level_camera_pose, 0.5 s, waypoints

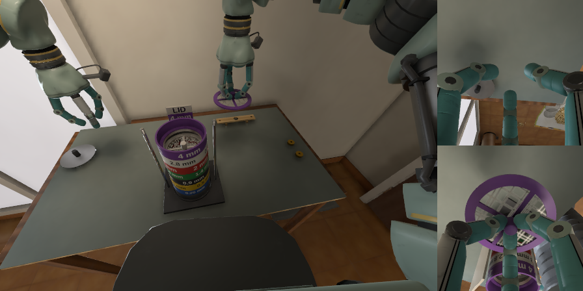R 41 240 432, 0 100 1, 24 1 -97, 9, tips 0 -12 146, 12 7 146, -10 6 146. L -362 283 364, 0 100 0, 74 0 -67, 35, tips 0 28 146, 21 -12 146, -21 -12 147. Base. Head -3 47. Camera 538, 0 73 68, 100 0 0
R510560358500600501524501403009t500500500i500500500m500500500 L409571341500600500574500433035t500500500i500500500m500500500 B500500500 E500500

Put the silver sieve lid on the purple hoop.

R487551334500600500524500403010t500519489i475485481m524486482 L381591348500600500588500452027t500497499i496503499m505503499
